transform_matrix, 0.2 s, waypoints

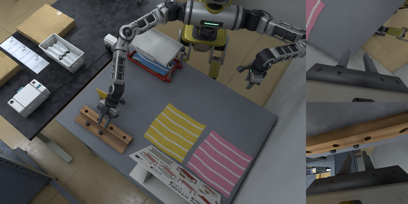R 676 -485 73, 65 -30 -69, 42 91 0, 32. L 385 222 212, 0 0 -100, -100 -1 0, 41. Base. Camera 1080 -139 1236, -44 -8 -89, -17 99 -1
right matrix: -0.633 0.415 0.654 0.676 0.286 0.910 -0.301 -0.485 -0.720 -0.004 -0.694 0.073; gripper: 0.032
left matrix: 0.015 -1.000 -0.003 0.385 -1.000 -0.015 0.004 0.222 -0.004 0.003 -1.000 0.212; gripper: 0.041
base: 0.000 0.000 0.000

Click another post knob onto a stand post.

right matrix: -0.632 0.415 0.655 0.683 0.285 0.910 -0.302 -0.488 -0.721 -0.004 -0.693 0.063
